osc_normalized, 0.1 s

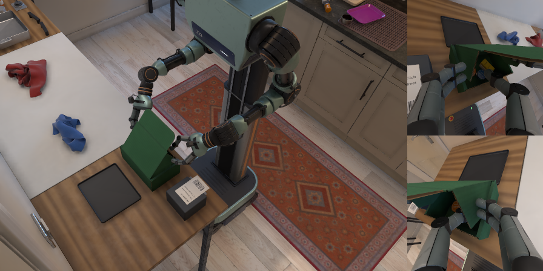R 430 -97 126, 60 51 -61, 36 -86 -36, 3, tips 0 -11 146, 12 9 147, -12 9 147. L 397 109 160, 61 -50 -61, -34 -86 37, 32, tips 0 25 146, 12 -24 147, -12 -24 147. Base. Camera 844 720 1281, -42 -43 -80, -77 64 5

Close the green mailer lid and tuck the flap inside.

[-0.002, -0.002, 0.000, 0.000, 0.000, 0.000, 1.00, 0.000, 0.000, 0.000, 0.000, 0.000, 0.000, 0.000, 0.000, 0.000, 0.023, 0.086, 0.010, -0.008, 0.003, -0.031, 0.11, 0.000, 0.000, 0.000, 0.000, 0.000, 0.000, 0.000, 0.000, 0.000, 0.000, 0.000, 0.000]
